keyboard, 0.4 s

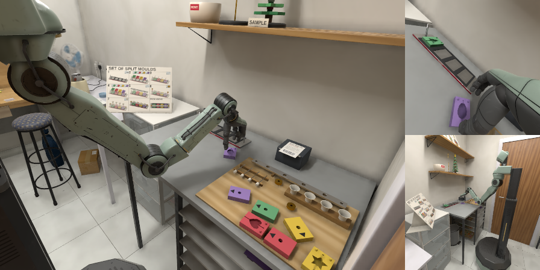R 156 521 897, 2 100 1, 58 -1 81, 79, tips 19 7 149, 31 105 150, 8 105 150, -13 48 80. Base. Camera 594, 2 48 88, 100 -3 0

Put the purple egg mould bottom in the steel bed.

> f3 s2 q19 x1
